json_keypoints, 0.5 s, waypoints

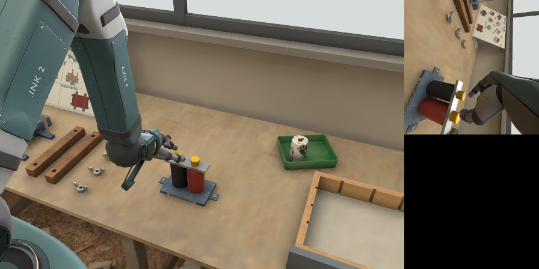R 566 36 149, 57 -46 -68, 63 77 0, 20, tips 15 22 124, 16 71 125, 6 44 73. Camera -24 -341 737, 71 36 -61, 44 -90 -2
{"arm": {"points": [496.9, 91.6, 230.1, 553.0, 20.6, 148.8, 578.3, 51.6, 148.9], "thumb": [15.1, 22.5, 124.1], "index": [15.5, 71.4, 125.3], "middle": [6.2, 43.7, 73.1]}}

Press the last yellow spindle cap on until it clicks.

{"arm": {"points": [492.3, 86.4, 214.3, 547.4, 14.6, 133.0, 573.3, 45.7, 133.2], "thumb": [15.2, 21.6, 124.1], "index": [15.5, 71.8, 125.3], "middle": [6.1, 43.8, 73.7]}}
